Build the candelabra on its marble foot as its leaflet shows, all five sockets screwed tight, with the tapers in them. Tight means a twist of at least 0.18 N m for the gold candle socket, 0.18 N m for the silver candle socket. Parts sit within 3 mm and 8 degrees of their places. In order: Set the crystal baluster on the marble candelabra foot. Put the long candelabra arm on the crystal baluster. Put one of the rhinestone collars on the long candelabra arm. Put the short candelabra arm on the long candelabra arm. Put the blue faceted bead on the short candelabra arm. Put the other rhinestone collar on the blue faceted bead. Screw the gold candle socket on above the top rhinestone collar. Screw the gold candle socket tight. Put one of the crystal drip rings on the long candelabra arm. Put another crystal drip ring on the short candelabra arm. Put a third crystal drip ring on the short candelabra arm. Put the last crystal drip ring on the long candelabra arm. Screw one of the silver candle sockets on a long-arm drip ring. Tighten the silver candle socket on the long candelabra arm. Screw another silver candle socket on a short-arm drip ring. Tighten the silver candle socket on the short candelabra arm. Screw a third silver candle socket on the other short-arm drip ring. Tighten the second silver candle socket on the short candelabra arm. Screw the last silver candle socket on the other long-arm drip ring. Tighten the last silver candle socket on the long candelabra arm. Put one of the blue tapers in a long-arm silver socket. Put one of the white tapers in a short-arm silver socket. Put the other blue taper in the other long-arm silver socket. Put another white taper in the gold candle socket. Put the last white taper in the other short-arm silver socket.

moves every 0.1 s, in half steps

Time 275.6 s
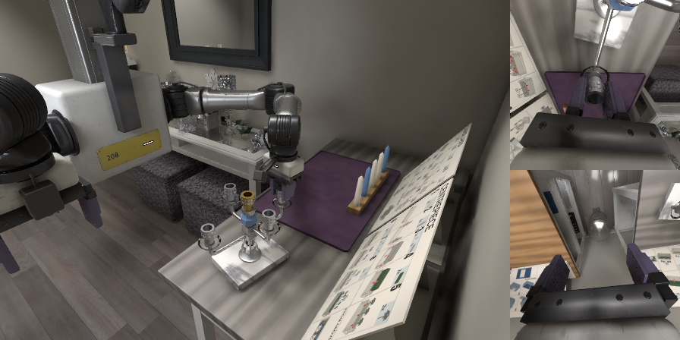C529 R428570328500600500563500578094e351551329 L516610411500600500433500575028e520567493

hold
hold
L500502500500542500500
L500502500500584500500
L500502500500598500500
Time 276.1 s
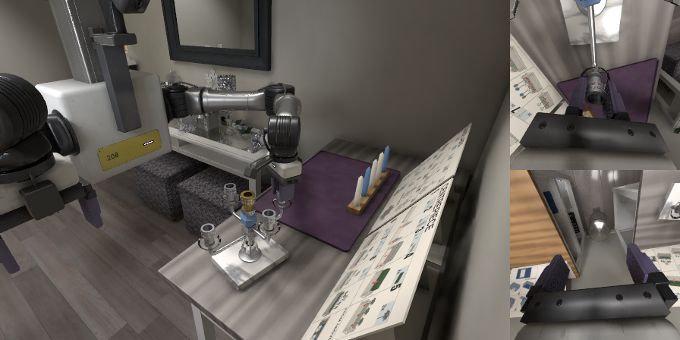C529 R428570328500600500563500578094e351551329 L516610411501600500468500595028e520568493

L500502500500598500500
L500502500500598500500
L500502500500598500500
L500502500500598500500
L500502500500598500500e500496500
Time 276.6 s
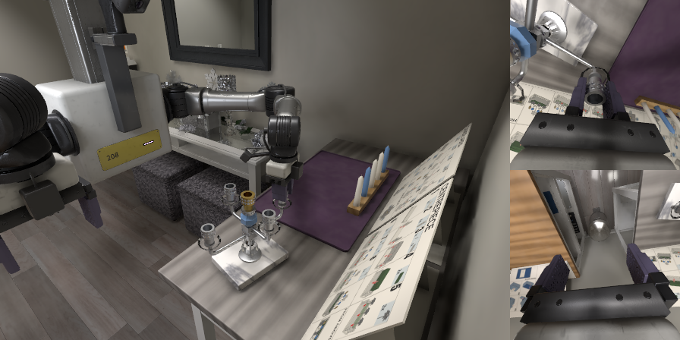C529 R428570328500600500563500578094e351551329 L516610411500600500557500582028e520569493

L500502500500600500500
L500502500500598500500
L500502500500598500500
L500502500500592500510
L500502500500558500509
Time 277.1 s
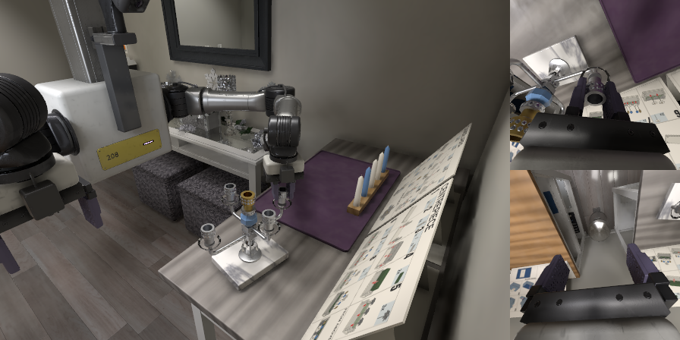C529 R428570328500600500563500578094e351551329 L516610411500600500599500514028e520569493

L500502500500520500500
hold
hold
hold
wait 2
L500500500500456500500
